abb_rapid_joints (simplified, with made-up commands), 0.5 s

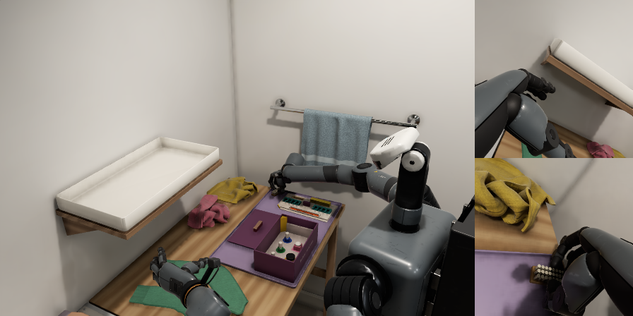R joints 64 51 -72 46 64 -42 43, 773 -455 16, 3 0 -100, 92 -38 3, 7, tips 17 29 107, 25 61 109, 6 44 75, -13 40 67. L joints -28 48 46 124 -83 43 -133, 457 359 311, 57 -77 -28, -81 -57 -10, 96, tips 17 13 122, 29 -106 123, 6 -107 125, -18 -107 121. Torso joints 558. Base. Camera -204 837 974, 62 -65 -43, -74 -67 -4
T_ROB_R: MoveAbsJ [63.6,51.3,-71.7,46.2,64.4,-42.1,43.1], v10, fine, tool0;
T_ROB_R: g_MoveTo 7.2;
T_ROB_R: Set_thumb [17.4,28.9,107.2];
T_ROB_R: Set_index [25.2,61.0,109.0];
T_ROB_R: Set_middle [5.6,44.0,74.6];
T_ROB_R: Set_ring [-13.1,40.2,66.5];
T_ROB_L: MoveAbsJ [-28.1,48.2,46.0,123.8,-82.7,43.1,-133.1], v10, fine, tool0;
T_ROB_L: g_MoveTo 96.0;
T_ROB_L: Set_thumb [16.8,12.6,122.0];
T_ROB_L: Set_index [29.1,-106.0,123.5];
T_ROB_L: Set_middle [5.6,-106.9,124.6];
T_ROB_L: Set_ring [-18.0,-107.0,121.0];
Set_torso [557.5];
Set_base [0.0,0.0,0.0];

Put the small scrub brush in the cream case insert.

T_ROB_R: MoveAbsJ [65.7,53.8,-73.4,49.1,66.0,-43.8,43.6], v50, fine, tool0;
T_ROB_R: g_MoveTo 0.0;
T_ROB_R: Set_thumb [18.4,31.7,106.0];
T_ROB_R: Set_index [25.2,56.4,107.0];
T_ROB_R: Set_middle [5.6,44.0,69.4];
T_ROB_R: Set_ring [-13.2,40.2,61.3];
T_ROB_L: MoveAbsJ [-28.1,48.3,45.9,123.8,-82.8,43.0,-133.0], v10, fine, tool0;
Set_base [0.1,0.0,0.0];
